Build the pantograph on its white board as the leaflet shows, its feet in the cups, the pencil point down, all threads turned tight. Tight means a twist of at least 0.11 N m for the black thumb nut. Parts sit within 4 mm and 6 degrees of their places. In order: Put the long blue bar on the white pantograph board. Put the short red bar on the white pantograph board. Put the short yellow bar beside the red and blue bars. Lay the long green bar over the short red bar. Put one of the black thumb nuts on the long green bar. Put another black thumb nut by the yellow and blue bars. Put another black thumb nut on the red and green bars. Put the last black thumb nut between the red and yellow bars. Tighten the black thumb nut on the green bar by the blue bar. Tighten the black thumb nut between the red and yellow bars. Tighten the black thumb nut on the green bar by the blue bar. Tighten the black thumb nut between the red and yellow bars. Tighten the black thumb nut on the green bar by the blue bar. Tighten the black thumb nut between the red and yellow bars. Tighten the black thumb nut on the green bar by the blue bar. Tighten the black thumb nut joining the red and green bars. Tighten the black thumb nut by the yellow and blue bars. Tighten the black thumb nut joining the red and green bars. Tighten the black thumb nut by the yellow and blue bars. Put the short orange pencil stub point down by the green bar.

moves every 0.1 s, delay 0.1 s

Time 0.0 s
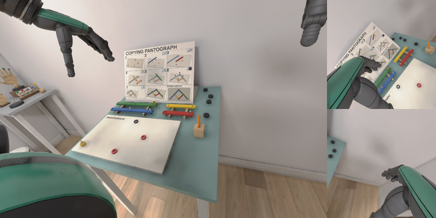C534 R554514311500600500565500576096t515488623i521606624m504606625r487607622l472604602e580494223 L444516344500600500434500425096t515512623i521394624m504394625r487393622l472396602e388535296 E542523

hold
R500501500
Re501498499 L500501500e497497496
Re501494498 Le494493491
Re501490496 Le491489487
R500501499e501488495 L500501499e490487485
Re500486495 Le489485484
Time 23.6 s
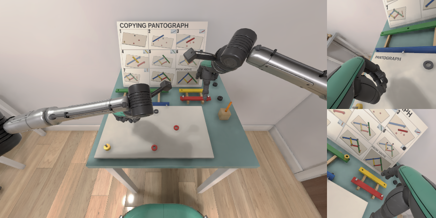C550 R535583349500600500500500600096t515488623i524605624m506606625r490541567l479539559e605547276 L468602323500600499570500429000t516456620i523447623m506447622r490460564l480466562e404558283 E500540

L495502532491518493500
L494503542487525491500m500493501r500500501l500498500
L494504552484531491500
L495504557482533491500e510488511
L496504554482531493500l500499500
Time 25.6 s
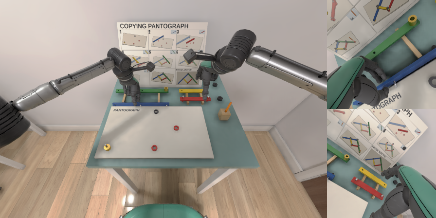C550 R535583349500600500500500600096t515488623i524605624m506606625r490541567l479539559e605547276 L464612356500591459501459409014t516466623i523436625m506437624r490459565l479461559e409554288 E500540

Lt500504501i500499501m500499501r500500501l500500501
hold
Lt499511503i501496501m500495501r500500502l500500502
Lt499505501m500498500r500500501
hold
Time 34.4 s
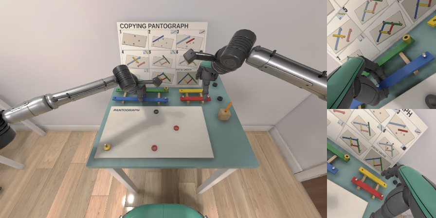C550 R535583349500600500500500600096t515488623i524605624m506606625r490541567l479539559e605547276 L471611361499600500496500400015t515468624i524439625m507439625r490460563l479461557e403556284 E500540

hold
hold
Lt503478493l501501502
hold
hold
hold
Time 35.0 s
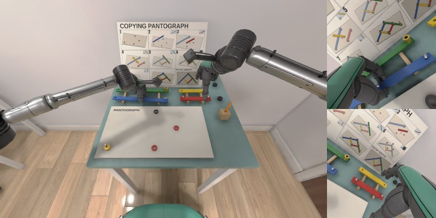C550 R535583349500600500500500600096t515488623i524605624m506606625r490541567l479539559e605547276 L471611361499600500496500400015t515469624i524439626m507439625r490460562l480463558e403556284 E500540

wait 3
L500486500
L500474496500498500500
L498471480500488500500
L497480460499476500500e493497497
L496488447499467500500e497502497
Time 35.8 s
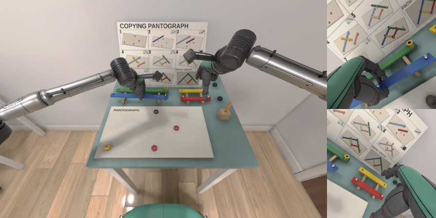C550 R535583349500600500500500600096t515488623i524605624m506606625r490541567l479539559e605547275 L471604358500600500502500400015t515469624i524439626m507439625r490460562l480463558e402554283 E500540

L496494442500463500500e503507499
L496497441500463500500e509511501
L496500444499465501500e511514502
L497505458499474501500e510510503
L498510473499483501500e507503503
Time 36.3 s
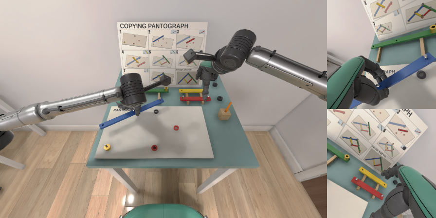C550 R535583349500600500500500600096t515488623i524605624m506606625r490541567l479539559e605547276 L469600329500600500562500422015t515469624i524439626m507439625r490460562l480463558e404558283 E500540

L499509487e504499503
L500503496499497500500
hold
hold
L500503499500498500500
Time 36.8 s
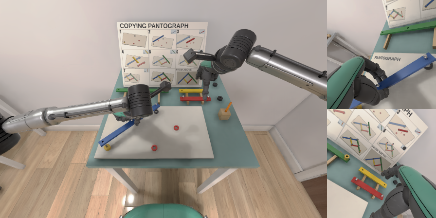C550 R535583349500600500500500600096t515488623i524605624m506606625r490541567l479539559e605547276 L468603324500600500570500429015t515469624i524439626m507439625r490460562l480463558e404558283 E500540

L501506499500496500500e502498502
L501508499e502495503
L500507500e500495503
L500508499e499499501
L500508500
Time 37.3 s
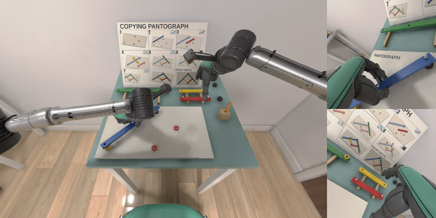C550 R535583349500600500500500600096t515488623i524605624m506606625r490541567l479539559e605547276 L468606324500600500573500431015t515469624i524439626m507439625r490460562l480463558e405557284 E500540

L501505500
hold
L500500500
L499500501
L499501500
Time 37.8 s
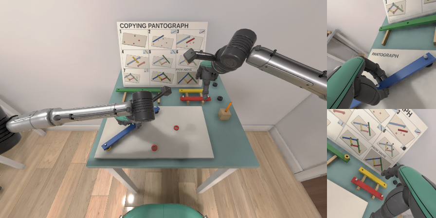C550 R535583349500600500500500600096t515488623i524605624m506606625r490541567l479539559e605547276 L469608324500600499573499431015t515469624i524439626m507439625r490460562l480463558e405557284 E500540

L499500498
L500500498
L502500499
hold
L500501500
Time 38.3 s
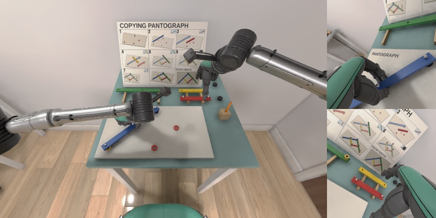C550 R535583349500600500500500600096t515488623i524605624m506606625r490541567l479539559e605547275 L468609323500600500573500431015t515468624i524439626m507439625r490460562l480463558e405557284 E500540

hold
L500502500
hold
hold
hold
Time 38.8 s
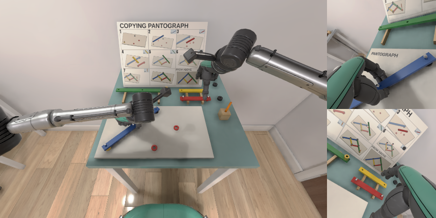C550 R535583349500600500500500600096t515488623i524605624m506606625r490541567l479539559e605547276 L468609324500600500573500431015t515468624i524439626m507439625r490460562l480463558e405558284 E500540

Rt500505501i500491501m500494500 Lt501489497i499506498m499506498l500501501
Rt500511501i500486501m500489500 Lt499500500i500501500m500501500l500499500
Rt500511501i500486500m500488500 Lt500501500i500499500m500499500l500499500
Rt500513500i500489500m500488500 L500500499t500501500i500498500m500498500l500499500
Rt500512500i500488500m500488500 L500499499t500501500i500498500m500498500
Rt500513500i500487500m500488500 L500496499t500502500i500497500m500497500
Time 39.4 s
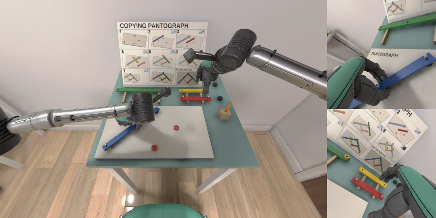C550 R535583349500600500500500600072t515502624i524588625m506592625r490541567l479539559e605547276 L468609324500600500573500431019t515471625i524437626m507436626r490460562l479463558e405558284 E500540

Rt500513500i500488500m500488500 L500487500t500508499i500491499m500492499r500500502e499489504
R500501500t500512500i500495500m500488500 L499480503501502500500t500512499i500487499m500488499l500499501e497480506
R501506503t500509500i500495500m500493500 L497481519501509500500t500513500i500486500m499487500e493477504
R501514508t500502500m500495500 L494488537500517500500r500500502l500499500e489481499
R501524515t500502500m500497500 L491494554499524500500r500500502l500499500
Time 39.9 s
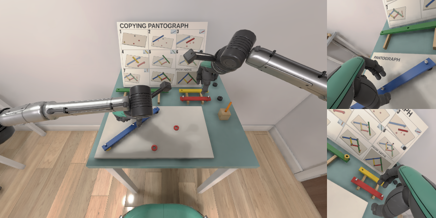C550 R535584350500600500500500600042t515518624i524575625m506575625r490541567l479539559e605548276 L468603326500600500569500428042t514481624i524424625m507425625r490460563l479462559e404552286 E500540

R500532519t500503500i500498500r500500499 L490499564500528500500r500500502
R501535519500500499500t501514498i499493499m500493498r500500497l500501498 L489502568500531500500i499500500
R501532518t500501500i500499500m500499500r500500499l500501500 L489502568501531500500r500500501
R501524514i500501500l500500501 L489501564501529500500
R501516509500500500500r500500501 L490501558501526500500
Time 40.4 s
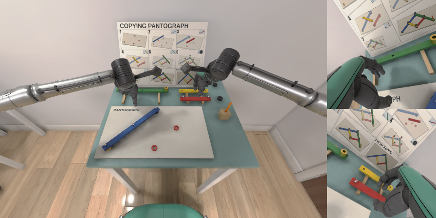C550 R536599358501600499500501600027t516527624i523569625m506569624r490541565l479539558e600553278 L463603357500600498528498404050t514486625i524420626m506421626r490460566l479461559e400547285 E500540

R501507504 L492501544502520499500
R500502501i500501500 L495501529502514499500
L498501514
hold
hold
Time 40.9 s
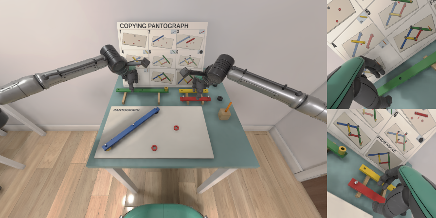C550 R536603361501600499500501600036t515521624i524572625m506572625r490540566l479539560e599555278 L460603376500600499498499400050t514486625i523420626m506421626r490460566l479461559e404546287 E500540

hold
hold
hold
R501499500 L500500500500501500500
hold
hold
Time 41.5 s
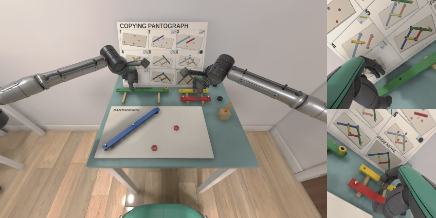C550 R536603361501600499500501600036t515521624i524572625m506572625r490540566l479539560e599555278 L460603377500600500497500400050t514486625i523420626m506421626r490460566l479461559e404547287 E500540

L500500499
hold
R500500500
R500505500
R499510500
R499514500
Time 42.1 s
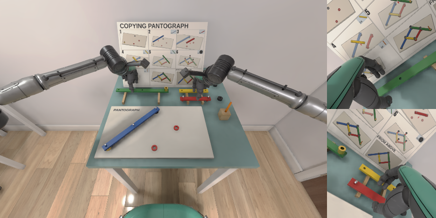C550 R536605361501600499500501600036t515521624i524572625m506572625r490540566l479539560e599555278 L460604376500600500497500400050t514486625i523420626m506421626r490460566l479461559e404547287 E500540

R500514500e499502500
R500514500
R500511500
R499507499500499500500
hold
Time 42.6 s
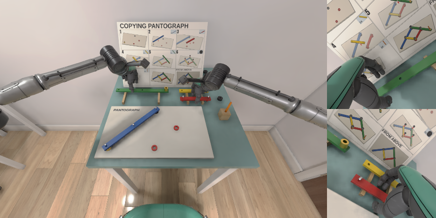C550 R536611361501600499500501600036t515521624i524572625m506572625r490540566l479539560e598557278 L460603376500600500497500400050t514486625i523420626m506421626r490460566l479461559e404547287 E500540

hold
Rt500503500i500498500m500497500
Rt500505500i500496500m500495500
Rt500505500i500496500
Rt500505500i500496500m500495500
Rt500504500i500496500m500495500
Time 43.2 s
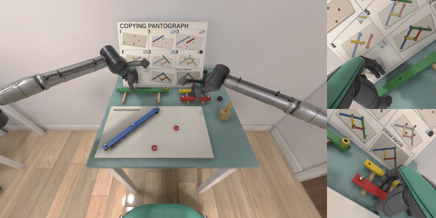C550 R536611361501600499499501600026t515526624i524568625m506567625r490540566l479539560e598557278 L460603376500600500497500400050t514486625i523420626m506421626r490460566l479461559e404547287 E500540

Rt500504500i500496500m500495500
Rt500504500i500496500m500495500
Rt500504500i500495500m500495500
R500500500t500499500i500495500m500499500
Ri500495500m500500499
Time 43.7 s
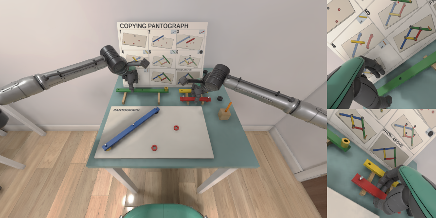C550 R536611361501600499499501600017t515529625i524563625m506561626r490540566l479539560e598557278 L460603376500600500497500400050t514486625i523420626m506421626r490460566l479461559e404547287 E500540

Rt500507498i500499499m500497498l500500499
Rt501517495i499497498m500493497r500500498l500500498
Rt502524492i498494497m500490496r500500497l501500497
Ri498491497m500489496
Rl502498500
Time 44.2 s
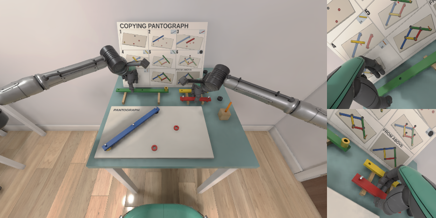C550 R536611361501600499499501600015t516532624i523562625m507561625r490540563l479539557e598557278 L460603376500600500497500400050t514486625i523420626m506421626r490460566l479461559e404547287 E500540

Ri499490497m499488495
hold
Rl502499501
hold
Rl501499502
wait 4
R500487500
R498475497500499500500
R489472484501493500500
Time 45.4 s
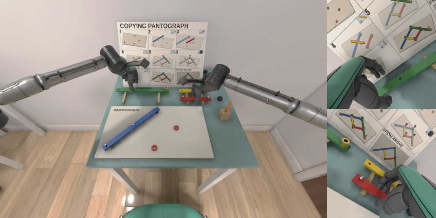C550 R536610361501600499499501600015t515531624i524562625m506561625r490540563l480536560e598556278 L460604376500600500497500400050t514486625i523420626m506421626r490460566l479461559e404547287 E500540

R478481468500486500500
R470491457500481500500
R467498453500479500500e509498492
R465503451499478500500e507499494
R465502451499478500500e504501496
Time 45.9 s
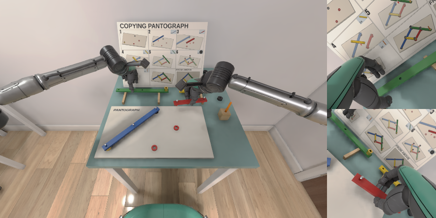C550 R523602343501600501472500596015t515531624i524562625m506561625r490540563l480536560e603554275 L460603376500600500497500400050t514486625i523420626m506421626r490460566l479461559e404547287 E500540

R465503451499478500500e501504497
R466502451500478500500e499504499
R466502452499479500500e496505502
R468503455499480500500e494505504 L500500500
R476507466499485500500
